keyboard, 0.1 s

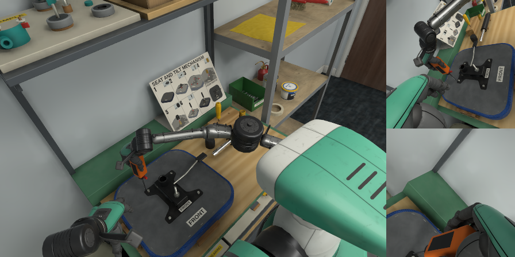R -282 754 594, 4 100 4, -81 1 59, 35, tips 14 18 124, 23 67 126, 4 68 125, -11 69 122, -28 86 110. L -223 609 273, 0 100 1, -2 1 -100, 96, tips 15 12 123, 21 -106 124, 4 -106 125, -13 -107 122, -28 -104 102. Base. Camera 1027, -5 69 72, 100 8 0

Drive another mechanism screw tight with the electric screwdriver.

R> d1 f2 s1 x15
